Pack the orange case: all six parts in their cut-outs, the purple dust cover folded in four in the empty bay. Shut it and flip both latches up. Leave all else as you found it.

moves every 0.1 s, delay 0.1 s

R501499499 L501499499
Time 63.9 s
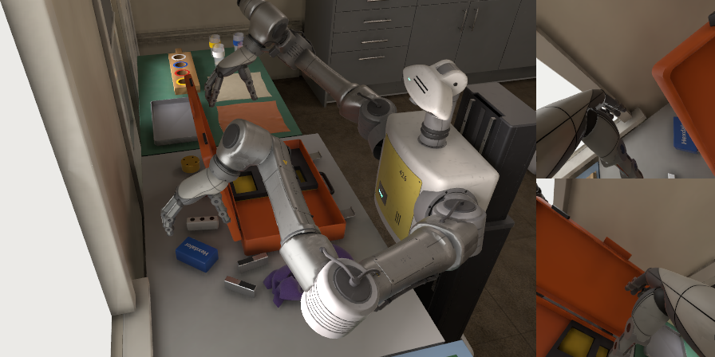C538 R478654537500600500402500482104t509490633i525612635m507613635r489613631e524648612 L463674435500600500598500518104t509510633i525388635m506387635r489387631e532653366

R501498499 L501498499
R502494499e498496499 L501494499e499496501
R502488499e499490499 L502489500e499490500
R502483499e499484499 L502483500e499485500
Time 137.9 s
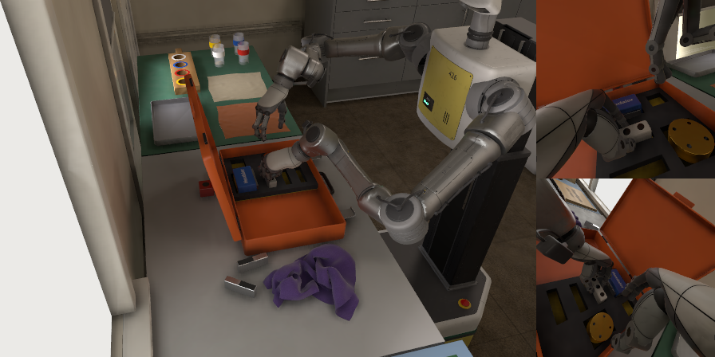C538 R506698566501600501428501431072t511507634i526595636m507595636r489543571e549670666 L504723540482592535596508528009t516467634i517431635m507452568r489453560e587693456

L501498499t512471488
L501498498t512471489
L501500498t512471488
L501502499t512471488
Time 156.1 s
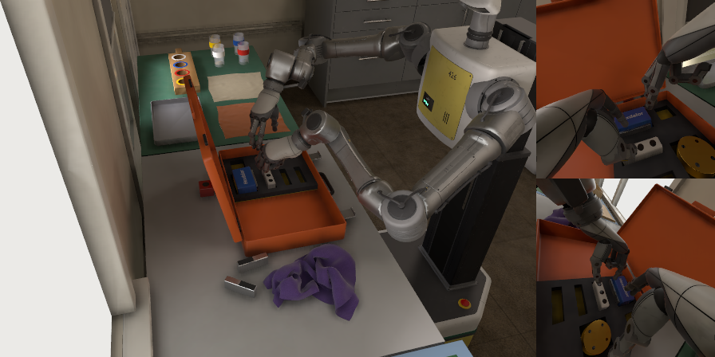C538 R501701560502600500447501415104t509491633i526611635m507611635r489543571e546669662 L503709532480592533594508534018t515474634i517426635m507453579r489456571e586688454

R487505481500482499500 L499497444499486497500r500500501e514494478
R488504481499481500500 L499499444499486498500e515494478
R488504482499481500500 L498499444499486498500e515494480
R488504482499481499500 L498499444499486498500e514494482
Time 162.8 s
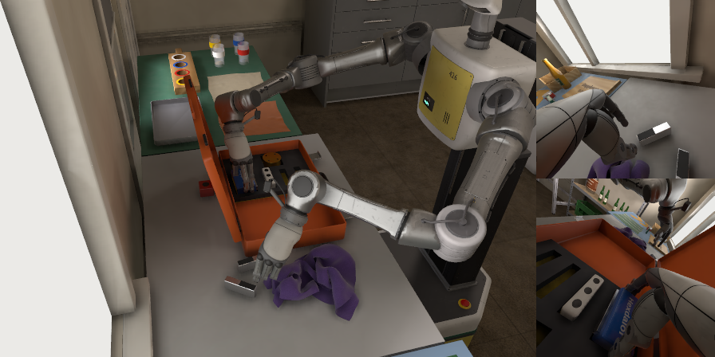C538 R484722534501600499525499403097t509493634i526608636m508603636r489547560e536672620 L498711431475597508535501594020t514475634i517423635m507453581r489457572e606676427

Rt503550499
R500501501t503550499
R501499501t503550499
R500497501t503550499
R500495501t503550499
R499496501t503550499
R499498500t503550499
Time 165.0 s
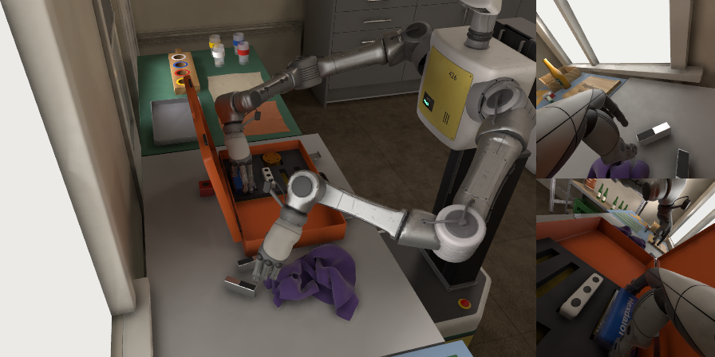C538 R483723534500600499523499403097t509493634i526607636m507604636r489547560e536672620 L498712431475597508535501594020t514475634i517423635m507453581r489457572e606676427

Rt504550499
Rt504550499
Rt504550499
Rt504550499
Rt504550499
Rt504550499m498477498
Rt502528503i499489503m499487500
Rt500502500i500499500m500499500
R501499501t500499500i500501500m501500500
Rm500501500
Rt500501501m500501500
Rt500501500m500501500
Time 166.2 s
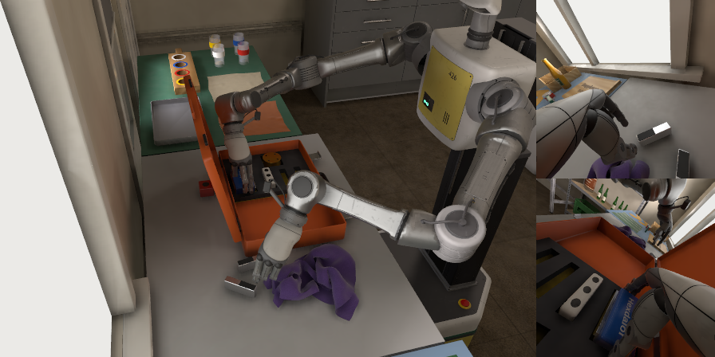C538 R483723534500600499523499403101t509489633i526608636m507605636r489547560e536672620 L498712431476597508535501594020t514475634i517423635m507453581r489457572e606676427

Rt500499500i500499500m500502500
Rt500499500m500502500
Ri500498500
Rt500501500
Ri500500501
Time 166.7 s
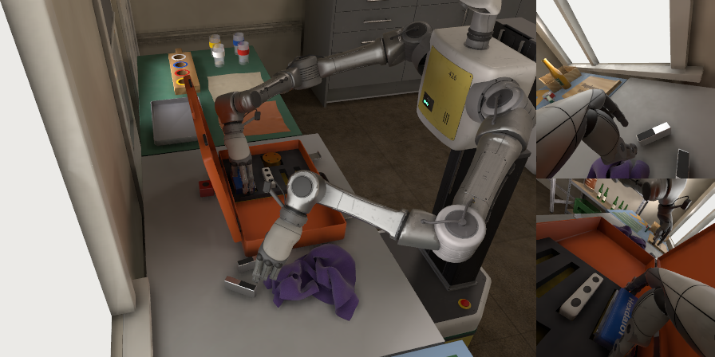C538 R483723534500600500523500403103t509488632i526607636m507608636r489547560e536672620 L498712431476597508535501594020t514475634i517423635m507453581r489457572e606676427

hold
hold
hold
hold
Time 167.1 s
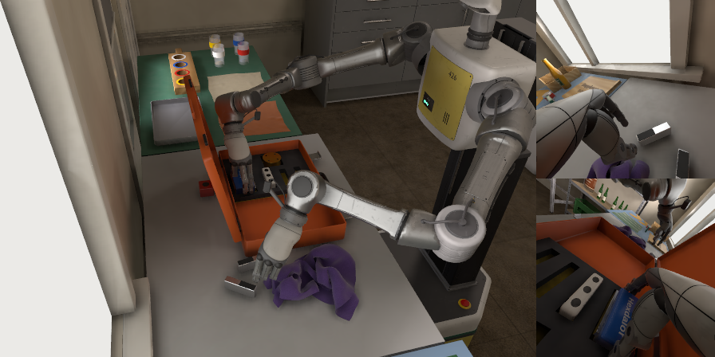C538 R483723534500600499523499403103t509489632i526608636m507608636r489547560e536672620 L498712431475597508535501594020t514475634i517423635m507453581r489457572e606676427

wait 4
Rt500501500
hold
hold
Rt500502501
hold
Rt500503501
Rt501504500
Ri500499499
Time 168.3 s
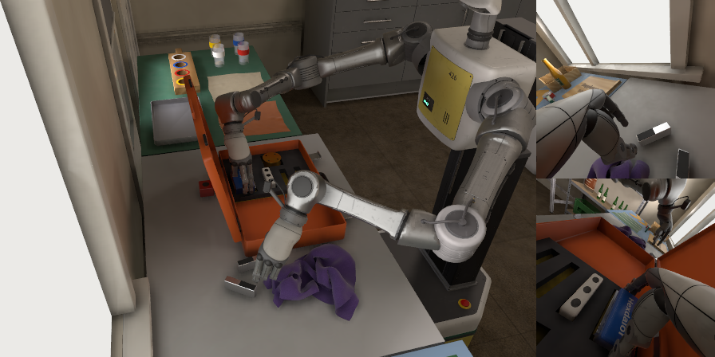C538 R483723534500600499523499403102t509490633i526608636m507608636r489547560e536672620 L498712431475597508535501594020t514475634i517423635m507453581r489457572e606676427

hold
hold
Rt500503501
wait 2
Rt500503501i501499499
Ri501499499
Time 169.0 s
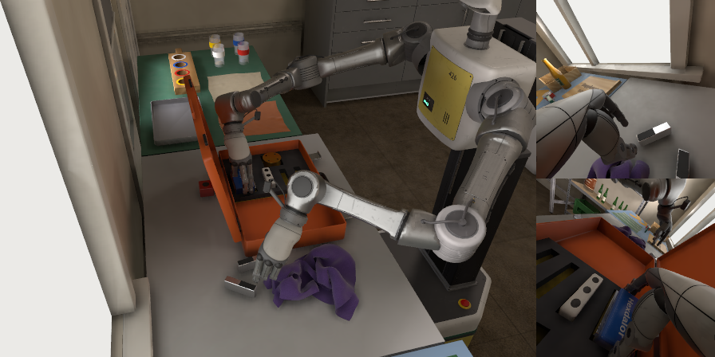C538 R483723534500600499523499403101t509490632i527607636m507608636r489547560e536672620 L498712431475597508535501594020t514475634i517423635m507453581r489457572e606676427

Ri501499499
Ri500500499
Ri500500499
Ri500500499
Ri500500499
Ri500500499
Ri500499499
Ri500499499
Ri500499499
Ri500499499
Ri500499499
Ri500499499
Ri500499499
Ri500499499
Ri500499499
Ri500499499
Ri500499499
Ri500499499
hold
Ri500499499
Ri499499499
Ri499498499
hold
L499500502
Ri500495501 L495502502
Ri500492502 L488506503500499500500
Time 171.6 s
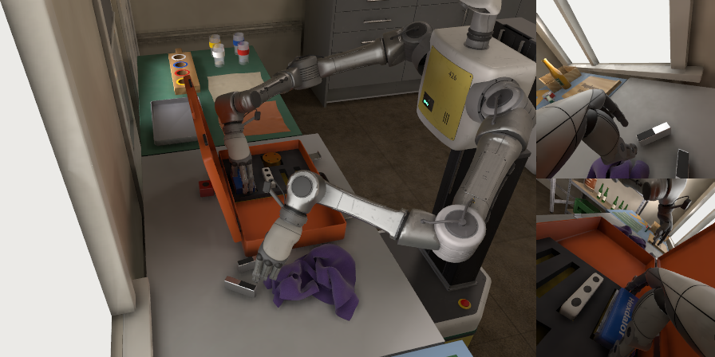C538 R483723534500600500523500403100t509491633i526606635m507608636r489547560e536672620 L498712431476597508535501594020t514475634i517423635m507453581r489457572e606676427

Ri500489503 L481511504500498500500
Ri500487502 L477514506
Ri499486502 L478515506499498501500
Ri499487502 L484516505
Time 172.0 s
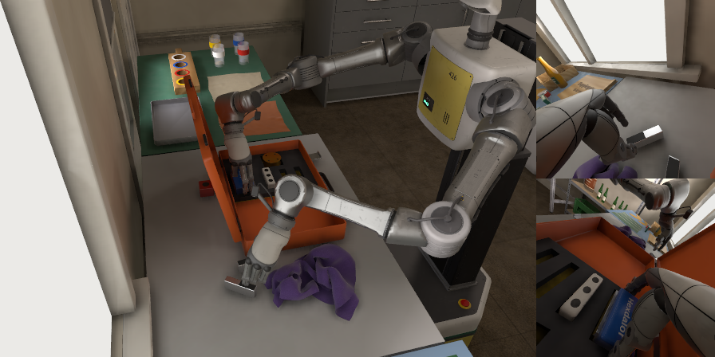C538 R483723534500600499523499403100t509490632i526603637m507608636r489547560e536672620 L490716432476597508534500594020t514475634i517423635m507453581r489457572e599678433

L491517503
L496515501
L499513501
L500508501
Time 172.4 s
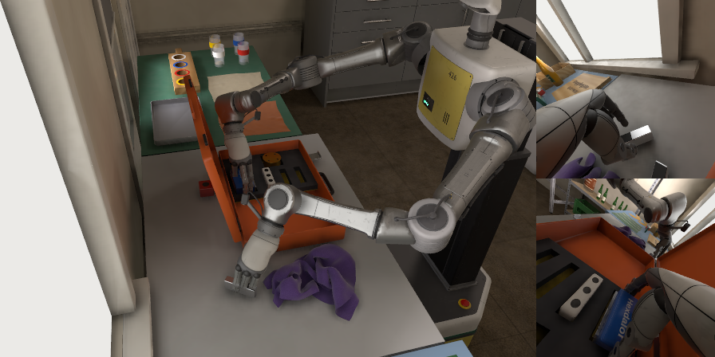C538 R484722534500600499523499403100t509488632i526601638m507608636r489547560e536672620 L485724433475597507533501595020t514475634i517424635m507453581r489457572e595681438

L501503501
L501500501
hold
hold
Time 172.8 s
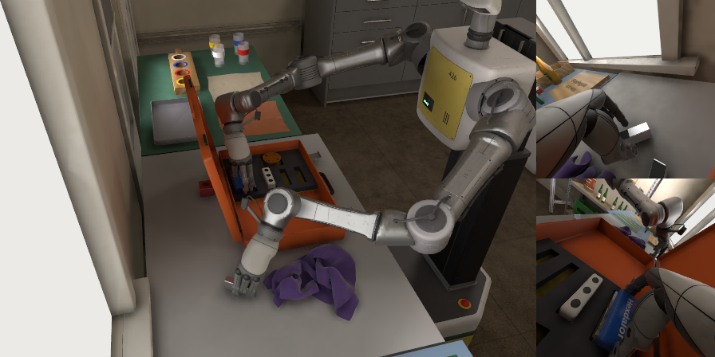C538 R484722534500600499523499403100t509488632i526601638m507608636r489547560e536672620 L485726433475597507532501595020t514475634i517424635m507453581r489457572e595682439

Lt500497500i499501500
Lt501494500i499504500
hold
Lt501495500i500505500
Lt501496500i501505500
Lt501496500i501505500
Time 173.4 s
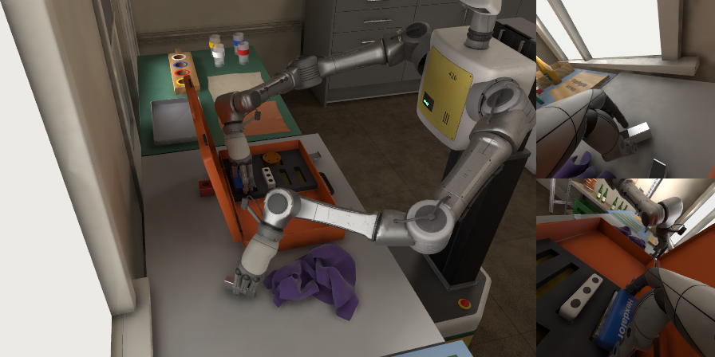C538 R484722534500600499523499403100t509488632i526601638m507608636r489547560e536672620 L485727433475597507532501595013t515469634i516427635m507454580r489457572e595682439

Lt500496500i500505500
Lt501496500i500505500
Lt501495500i500505500
Lt500499500i500501500
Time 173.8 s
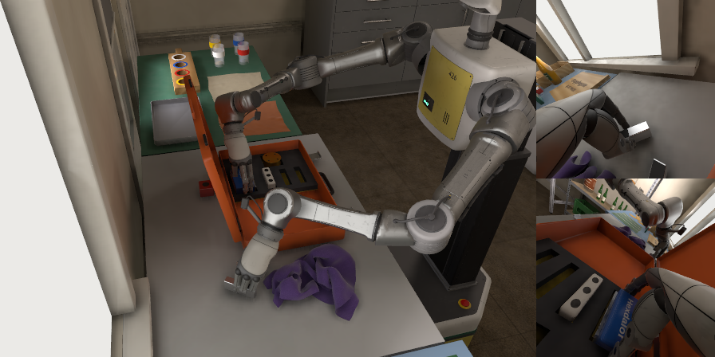C538 R484722534500600499523499403100t509488632i526601638m507608636r489547560e536672620 L485726433475597507532501595006t516465634i517432636m507453580r489457572e595682439

Ri498489501 Lt501489497i502510497m500500498r500500498
Lt502479492i503520492m500500496r500500497
Lt503472488i505528488r500500497
Lt503473488i505527488m500500496r500500497
Lt503473489i505528488m500500497r500500497
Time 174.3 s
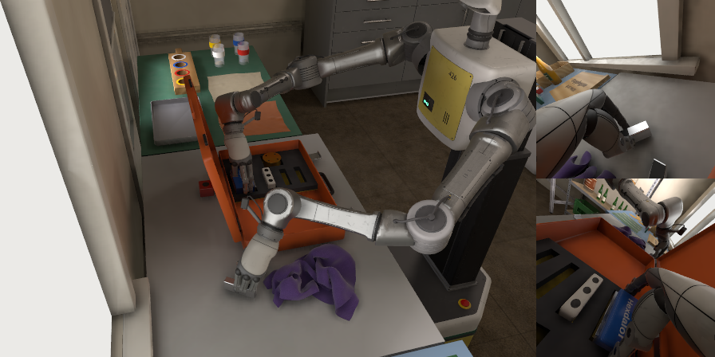C538 R484723534500600499523499403100t509488632i525601637m507608636r489547560e536672620 L485727433475597507532501595002t516463634i517435635m507453577r489457569e595682439

Lt502473489m500500497r500500497
Lt502473489m500500497r500500497
Lt503473489m500500497r500499497
Lt503473489m500500497r500499497
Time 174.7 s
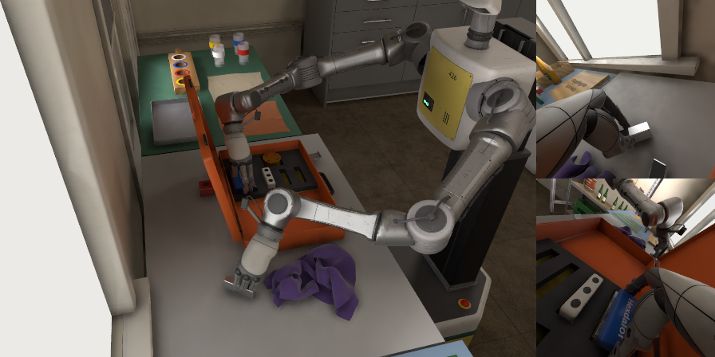C538 R484723534500600499523499403100t509488632i525601637m507608636r489547560e536672620 L485727433475597507532501595002t516463634i519435635m507453573r489456565e595682439

Lt503473489m500500497r500499497
Ri499489501 Lt503473489m500500497r500499497
Lt503473489m500499497
Lt503473489r500499499
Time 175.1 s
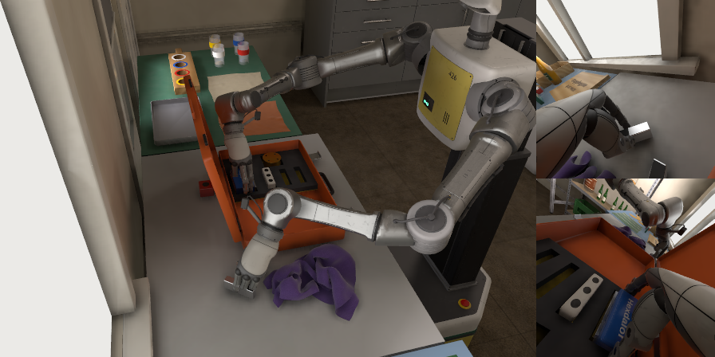C538 R484723534500600499523499403100t509488632i525601637m507608636r489547560e536672620 L485727433475597507532501595002t516463634i519435635m507453569r489455561e595682439

R500494502i500489502 L501492502t503473489m500499499r500499499
R499488502501499501500 L501485501t503473489e495491499
R499474501 L501471501t503473489e494485497
R500461501i499492500 L503458502t504473489e493482496
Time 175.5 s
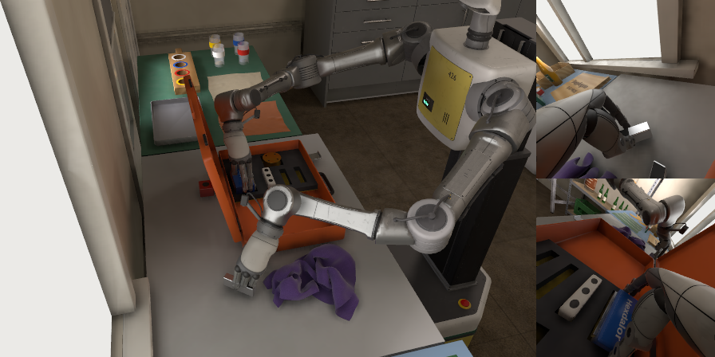C538 R483720534500600500524500403099t509489632i526600638m507608636r489547560e536671620 L485723433475597507532501595003t516463634i519435635m507452568r489454560e595681438

R501455502t500501501 L510453510500502500500t504473489e499482492
R501456502t500497500i500508499m500502500r500499503 L518456518500505499500t504473489
R501466501i500514499m500505500r500499505 L527470528500509499500t504473489
R502479500i500515498r500499506 L533487537500512499500t504473489
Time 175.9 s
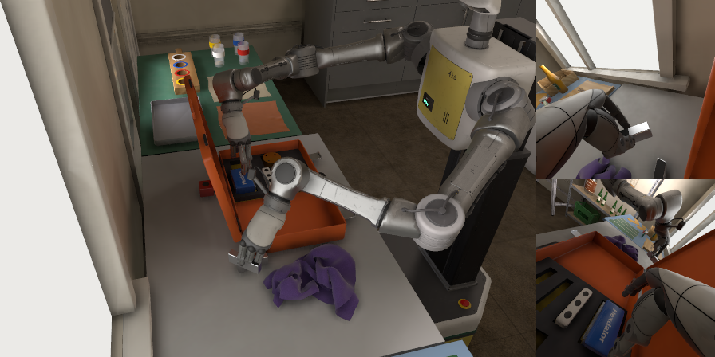C538 R483702534499600500524500403097t509491633i525598638m507609636r489546562e534663621 L490705438475597508537502593003t516463634i519435635m507452568r489454560e596674433

R501489500i500511497r500499506 L531497545501513499500t504473489e515507491
Rr500499505 L525499550501513499500e507506497
Rr500498504 L519499554500514499500e500507503
Rm499500500r500498503 L515500556500515499500e495507507
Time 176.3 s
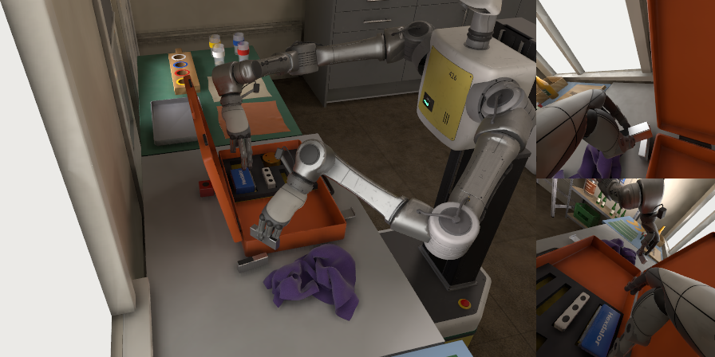C538 R483699534500600500524500403104t509490633i526611635m507612636r489545569e533660621 L502703457477597512553502585003t516463634i519435635m507452568r489454560e603676429

Rr500499502 L512500557501514499500e491507510
L511499556501514499500e487507513
L510499557501514499500e485507516
L510499557500513500500e484506517
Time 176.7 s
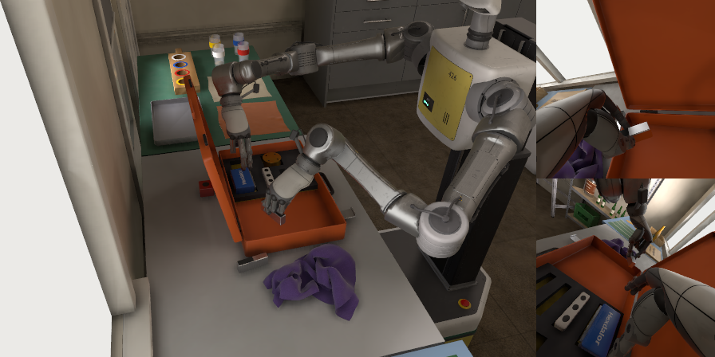C538 R483699534500600500524500403104t509490633i526612635m507612636r489543571e533660621 L507704480480597517569502572003t516463634i519435635m507452568r489454560e600679433

L510499556500513500500e483506519
L510499556501513500500e482506520
L509499556501513500500e481504522
L509499555500513500500
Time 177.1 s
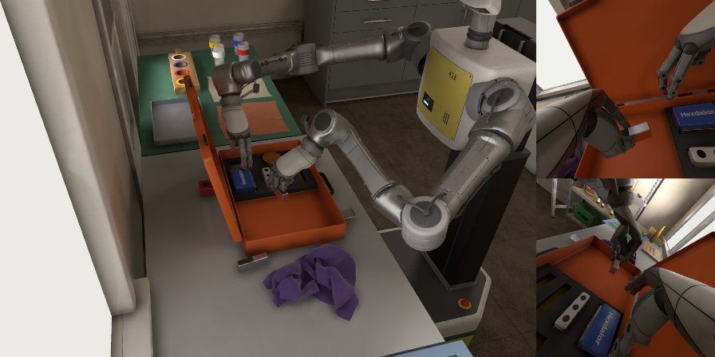C538 R483699534500600500524500403104t509490633i526612635m506612636r489543571e533660621 L510704501483597520580502560003t516463634i519435635m507452568r489454560e593681440

L510498555500513500500
L510499555501513499500
L509502554501514499500e483503525
L509507551501514500500e486503523
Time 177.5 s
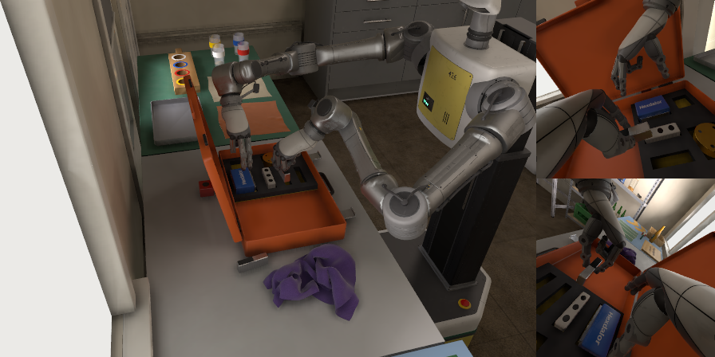C538 R483699534500600500524500403104t509490633i526612635m506612636r489543571e533660621 L514704528489597523591501541003t516463634i519435635m507452568r489454560e585683451

L507517538500509500500
L505526524500505500500
L503526511
L502519503
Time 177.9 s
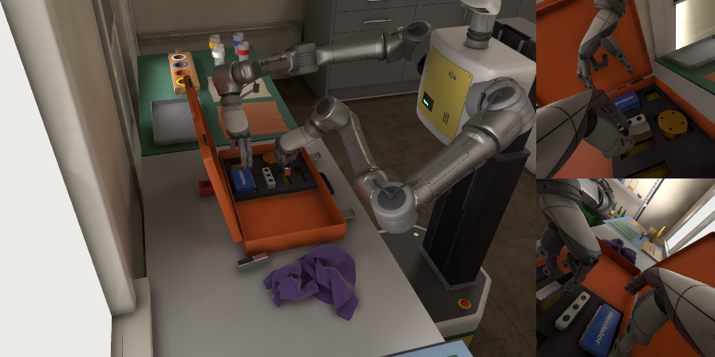C538 R483699534500600500524500403104t509490633i526612635m506612636r489543571e533660621 L516712542492597523595501530003t516463634i519435635m507452568r489454560e581686459

R502499500 L502509500t506472489i503527488
L502502500
hold
Lt507473489
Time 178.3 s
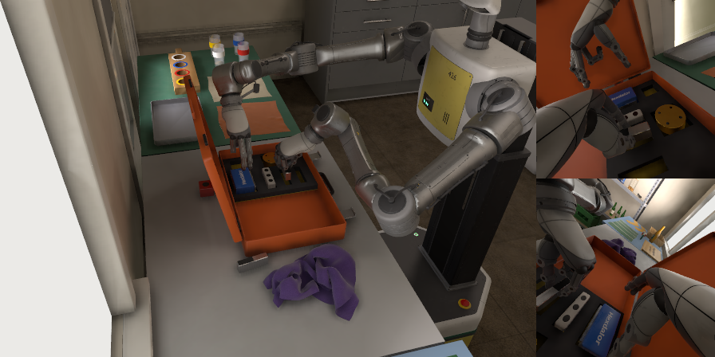C538 R483699534500600500524500403104t509490633i526612635m506612636r489543571e533660621 L517716543492597524595501530003t516463634i518435635m507452568r489454560e583690460

Lt507473489
Lt507473489
L501499499t507473489
R501499499 L501499498t507473489
Lt507473489
Lt507473489
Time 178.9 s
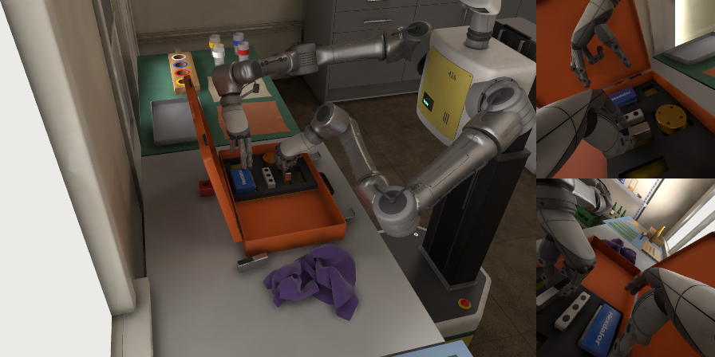C538 R483699534500600500524500403104t509490633i526612635m506612636r489543571e533660621 L517716542492597524595501530003t516463634i518435635m507452568r489454560e583690460

Lt507473489
Lt508473489
L501500500501499501500t508473489
R502499500 L502502500t508473489
L503503500500499501500t508473489
L502504500500499501500t508473489
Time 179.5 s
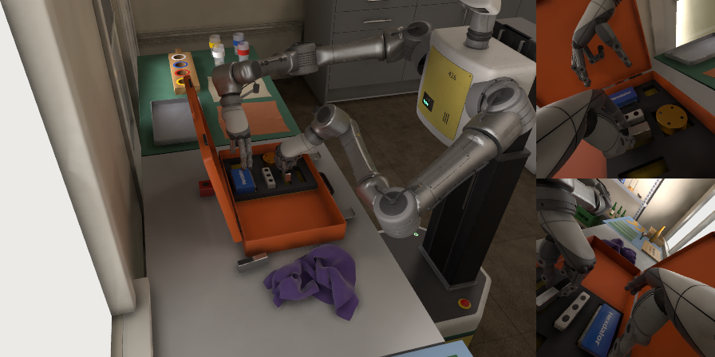C538 R483699534500600500524500403104t509490633i526612635m506612636r489543571e533660621 L517717542491596525595501531003t516463634i518435635m507452568r489454560e584691460

L502505500t508473489
L501505500t508473489
L501505500t508473489
L501504500t508473489
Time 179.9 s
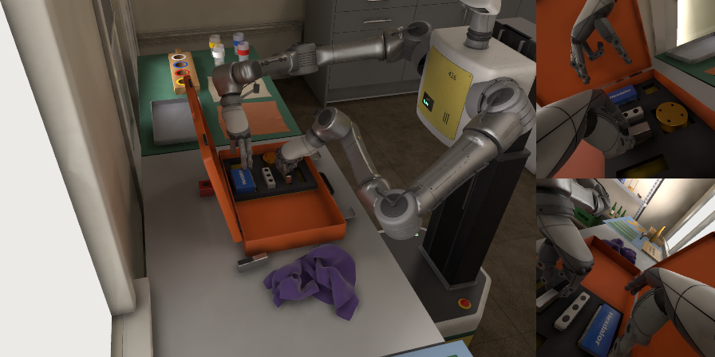C538 R483699534500600500524500403104t509490633i526612635m506612636r489543571e533660621 L517719542490596525595502532003t516463634i518435635m507452568r489454560e585692460

L501504500t508473489
L501505500t508473489e501500499
L501505500t508473489e501500499
L501505500t508473489e501501500
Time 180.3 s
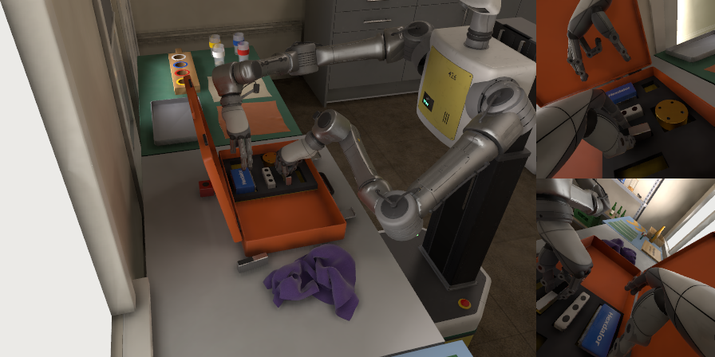C538 R483699534500600500524500403104t509490633i526612635m506612636r489543571e533660621 L517721542490596525595502532003t516463634i518435635m507452568r489454560e585693460

L501504500t508473489
Lt508473489
Lt509473489
Lt509473489
Lt509473489
Lt509473489
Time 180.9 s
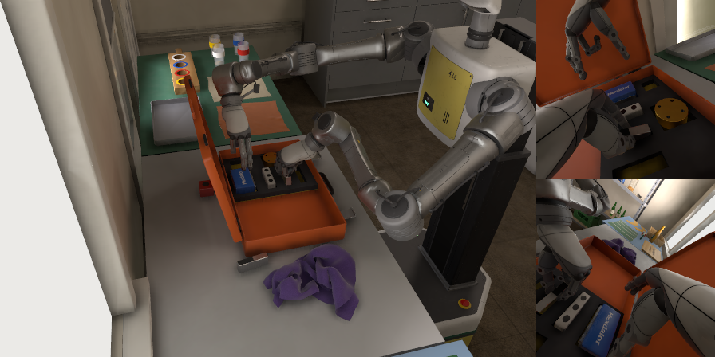C538 R483699534500600500524500403104t509490633i526612635m506612636r489543571e533660621 L517723542489596524595502532003t516463634i518435635m507452568r489454560e585693460

L501502502t509473489
L501502503t509473489
L500502504t509473489
L500502504t509473489
Lt509473489
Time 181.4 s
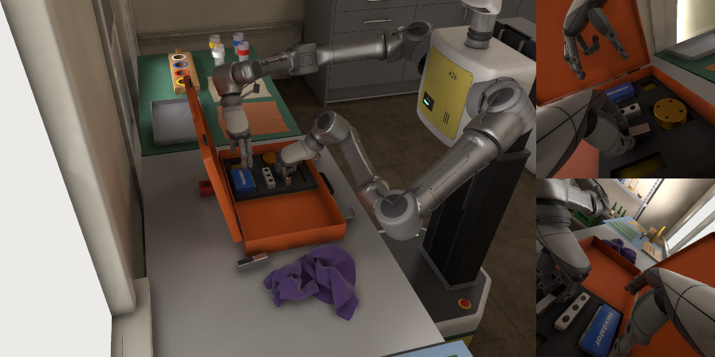C538 R483699534500600500524500403104t509490633i526612635m506612636r489543571e533660621 L517723543489596524595502532003t516463634i518435635m507452568r489454560e585693460

L501499503501500500500t509472488
Lt509472488
Lt509472488
L501499501t509473489
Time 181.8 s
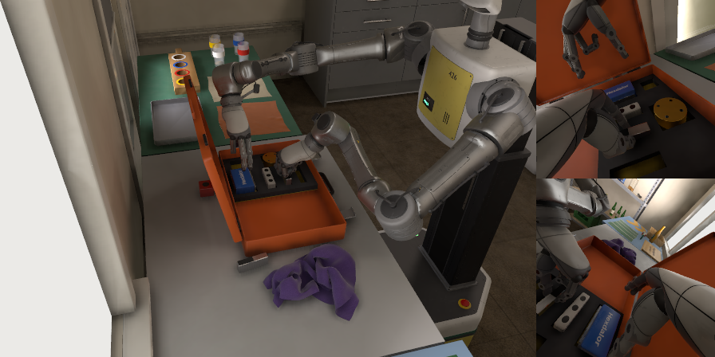C538 R483699534500600500524500403104t509490633i526612635m506612636r489543571e533660621 L517723543490596525595502532003t516463634i518435635m507452568r489454560e585694461

Lt509473489
Lt509473489
Lt509473489
L501499500t509473488
L501499500500500500500t509473489
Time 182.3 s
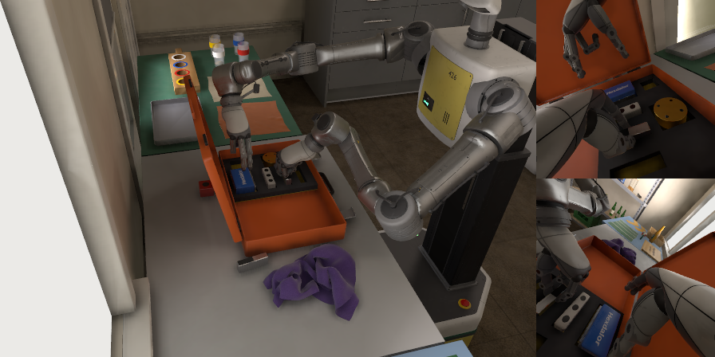C538 R483699534500600500524500403104t509490633i526612635m506612636r489543571e533660621 L517723543490596525595502532003t516463634i518435635m507452568r489454560e585694460

Lt509473489
Lt510473489
Lt510473489
Lt506484495i502516495
Lt500499500i500502500
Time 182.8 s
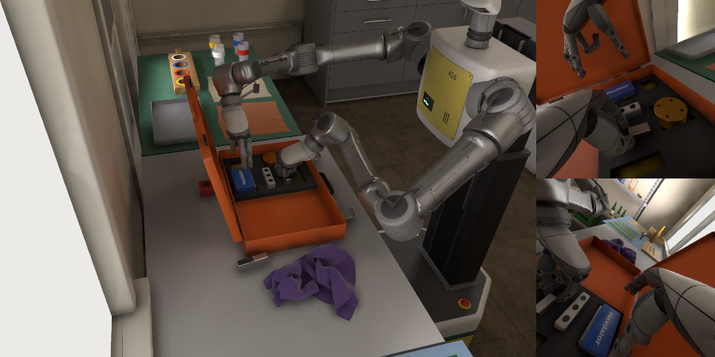C538 R483699534500600500524500403104t509490633i526612635m506612636r489543571e533660621 L517724543490596525595502532003t516462634i518435635m507452568r489454560e585694460

Lt500501500i500499500
hold
Lt500500499i500500499
Lt500501499i500500499
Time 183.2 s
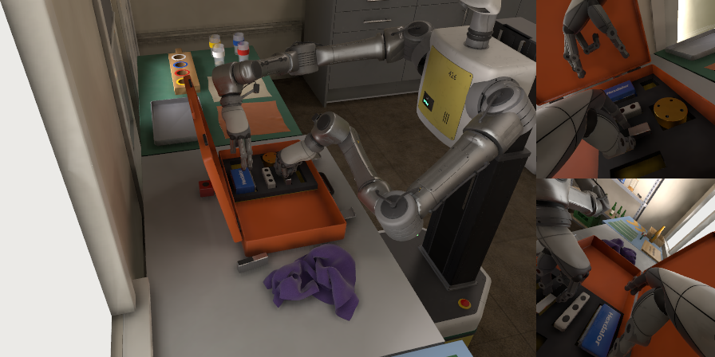C538 R483699534500600500524500403104t509490633i526612635m506612636r489543571e533660621 L517723543490596525595502532006t516465634i518433636m507452568r489454560e585694460

Lt500504500i500496500
Lt499507500i499494500m500501505r500502505
Lm500502508r500503507
Lt500503500i499498500m500501509r500502509
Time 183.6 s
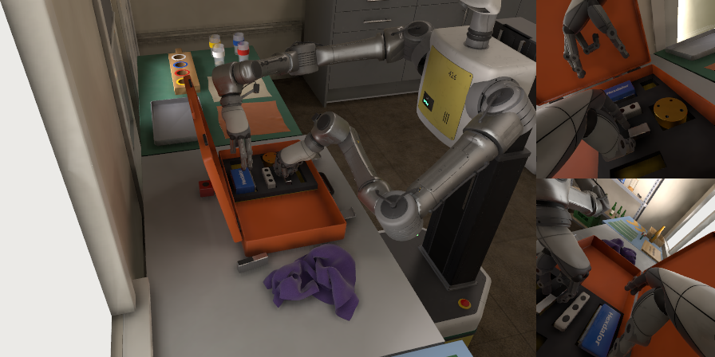C538 R483699534500600500524500403104t509490633i526612635m506612636r489543571e533660621 L517723543490596525595502532011t516468634i518429636m507452569r489454561e585694460

Li499501500m500500507
Lm500500502r500500504
Lm500500502r500500502
Lm500500502
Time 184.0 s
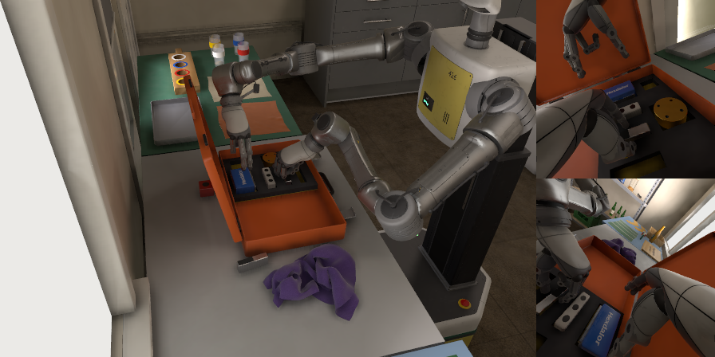C538 R483699534500600500524500403104t509490633i526612635m506612636r489543571e533660621 L517723543490596525595502532014t515471634i516428636m507454578r489457570e585694460

Lr500500501
R501498503 L501497501
R500498509 L500491503
R498498518 L500481503
R496499529 L500470500
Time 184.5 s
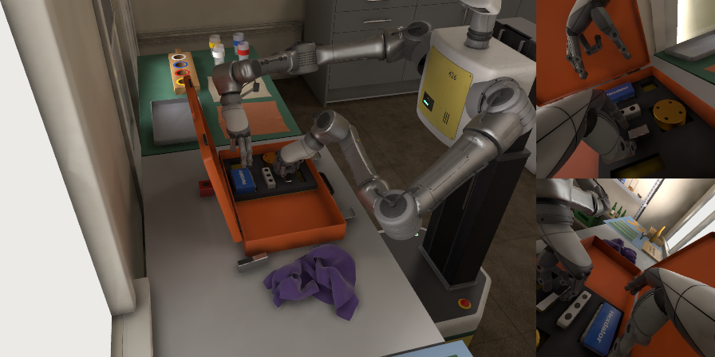C538 R483699536500600500524500403104t509490633i526612635m506612636r489543571e533660622 L517721543490596525595502532014t515471634i516428636m507454580r489457571e585693461

R495498532 L498467490499500500500t500503500i500497500
R497498526 L495472473497499499500t499507500i500493500e498479482
R499499515 L493483458497498499500t498510500i500490500e506480472
R500499505 L492492449497498499500t498511500i500489500
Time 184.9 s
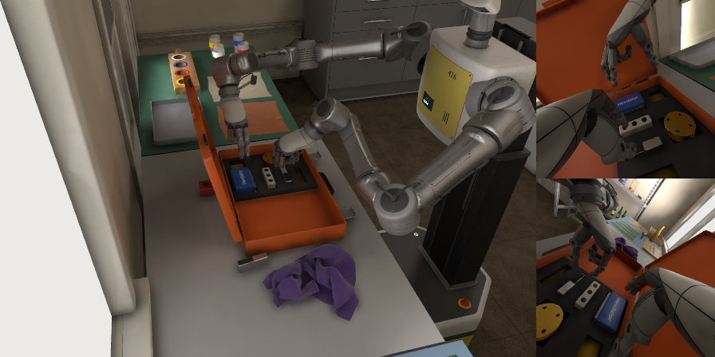C538 R480698548499600500524500403104t509490633i526612635m506612636r489543571e534660630 L515709536490597522594502533021t514475634i516423636m507453580r489457571e583687458

L492498447496498498500t498511500i500489500
L492498448496498498500t498511500i500489500
L492499448496498499500t498511500i500489500
L492499448496498499500t498511500i500489500e517487474
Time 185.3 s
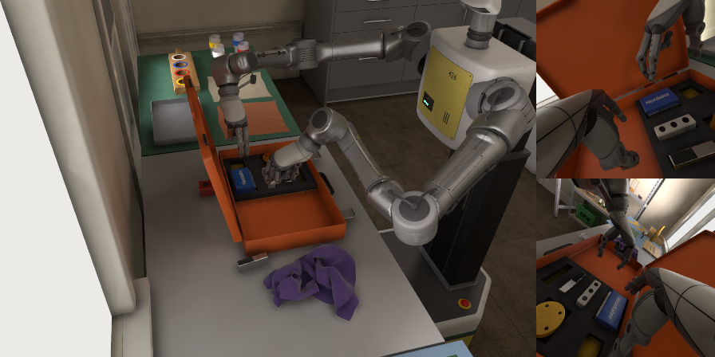C538 R480698548500600500524500403104t509490633i526612635m506612636r489543571e534660631 L511708514492598517593501536041t512489634i516409636m507453580r489457571e589681445

L492499448496497499500t498511500i500489500e516486476
L492498448496498499500t498511500i500489500e515487480
L492499448496498499500t498510499i500490499e516488481
L492499448496498499500
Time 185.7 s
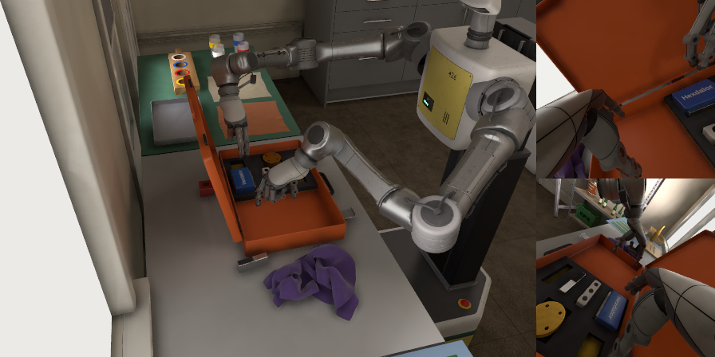C538 R480698549500600500524500403104t509490633i526612635m506612636r489543571e534660631 L507709491494599511592502538063t510503634i516395636m507453580r489457571e596676434

L492499448496497499500
R501499501 L491499449496497499500t500501500i500499500
L491499449496498499500
L492499449496498499500e509488490
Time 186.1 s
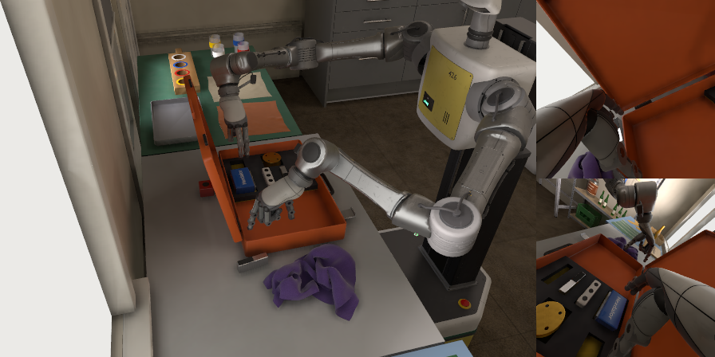C538 R480698549500600500524500403104t509490633i526612635m506612636r489543571e534660631 L503709469495600506591502541069t509507633i516390635m507453580r489457571e603671427

L493499451495498499500
L493501456496498499500
L494504465497498500500
L497506479
